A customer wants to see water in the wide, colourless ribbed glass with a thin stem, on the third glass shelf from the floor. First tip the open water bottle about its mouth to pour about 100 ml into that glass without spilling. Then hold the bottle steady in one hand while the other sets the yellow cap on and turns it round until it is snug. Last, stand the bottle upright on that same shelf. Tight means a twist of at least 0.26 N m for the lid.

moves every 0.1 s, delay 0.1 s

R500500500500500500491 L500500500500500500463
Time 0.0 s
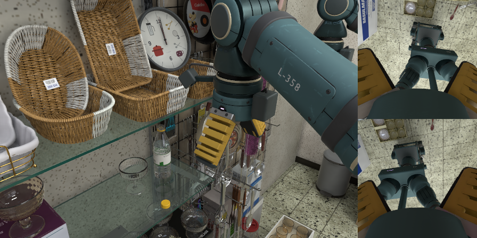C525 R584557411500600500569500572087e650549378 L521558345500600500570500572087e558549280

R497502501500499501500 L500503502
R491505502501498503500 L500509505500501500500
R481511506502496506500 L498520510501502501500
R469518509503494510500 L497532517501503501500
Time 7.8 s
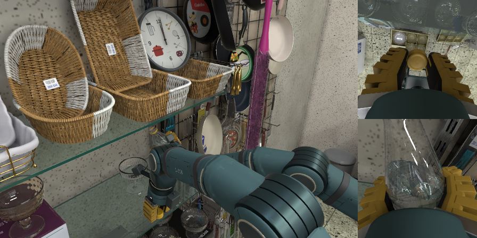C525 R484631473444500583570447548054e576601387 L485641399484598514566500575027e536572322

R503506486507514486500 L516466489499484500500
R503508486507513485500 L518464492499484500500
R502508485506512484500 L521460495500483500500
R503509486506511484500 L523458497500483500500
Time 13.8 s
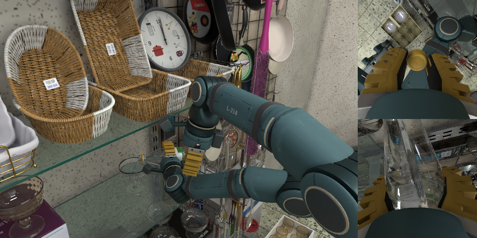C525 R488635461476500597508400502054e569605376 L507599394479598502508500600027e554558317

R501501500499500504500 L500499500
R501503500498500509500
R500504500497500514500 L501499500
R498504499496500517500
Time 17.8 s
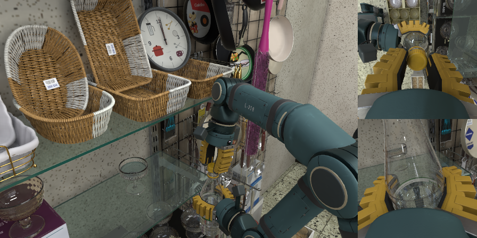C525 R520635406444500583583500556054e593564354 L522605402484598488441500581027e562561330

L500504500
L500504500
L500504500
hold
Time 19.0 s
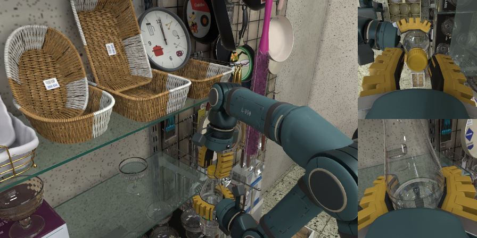C525 R520635406444500583583500556054e593564354 L522608402489599492441500581038e561561328

R500500500 L500502500505500493500
L500502500505500494500
L500501500503500496500
hold
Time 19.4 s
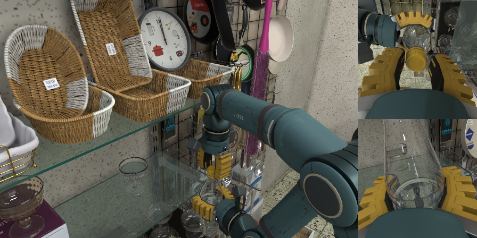C525 R520635406444500583583500556054e593565354 L522609402498600499441500581037e558560326

hold
L501500500500500500463
hold
hold
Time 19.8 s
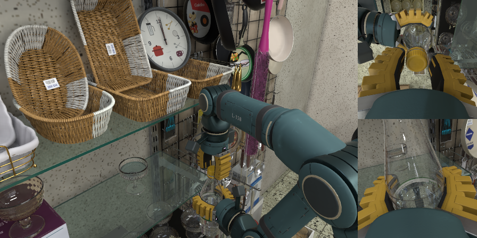C525 R520635406444500583583500556054e593565354 L522609402500600500441500581037e557560325

hold
hold
hold
hold
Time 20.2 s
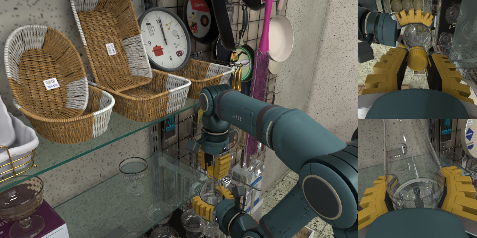C525 R520635406444500583583500556054e593565354 L522609402500600500441500581026e557560325

hold
L500500500500502500500
L500500500500512500500
L500500500500524500500
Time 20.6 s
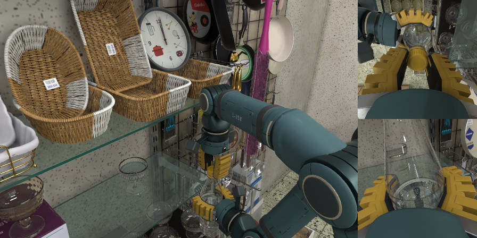C525 R520635406444500583583500556054e593565354 L522609402500600500442500581026e557560325

L500500500500538500500
L500500500500550500500
L500500500500555500500
L500501500500555500500
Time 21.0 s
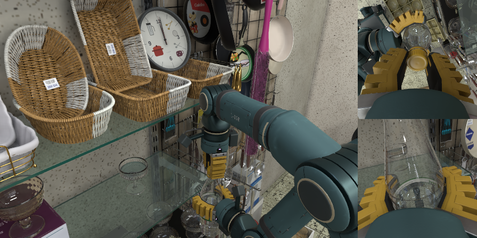C525 R520635406444500583583500556054e593565354 L522609402500600500488500599026e555561324

L500501500500557500500
L500501500500556500500
L500500500500556500500
L500500500500557500500
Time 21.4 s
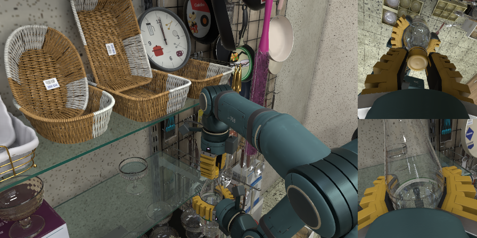C525 R520635406444500583583500556054e593565354 L522609402500600500554500584026e551562323

L500500500500556500500
L500501500500556500500
L500501500500555500500
L500501500500556500500e488505497
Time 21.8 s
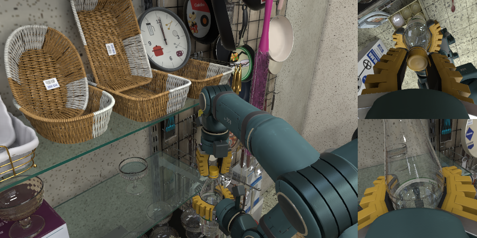C525 R520635406444500583583500556054e593565354 L522609402500600500600500510026e547563322

L500500500500556500500
L500501500500556500500
L501501500500556500500
L501501500500556500500
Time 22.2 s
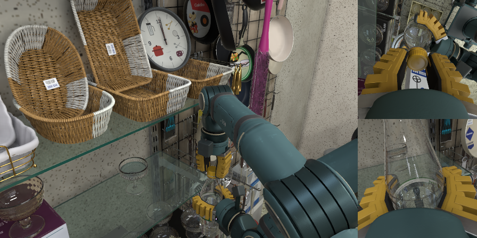C525 R520635406444500583583500556054e593565354 L522609402500600500576500435026e543565321

L500500500500557500500
L500500500500556500500
L500500500501555500500
L501501500501555500500
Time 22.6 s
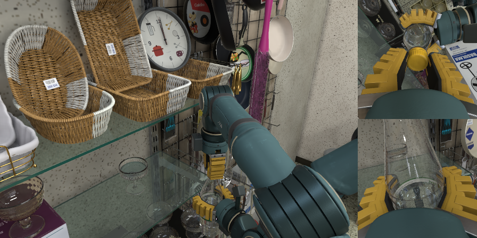C525 R520635406444500583583500556054e593565354 L522609402500600500506500400026e539567320

L500501500500550500500
L500501500500541500500
L500500500500531500500
L501500500501522500500
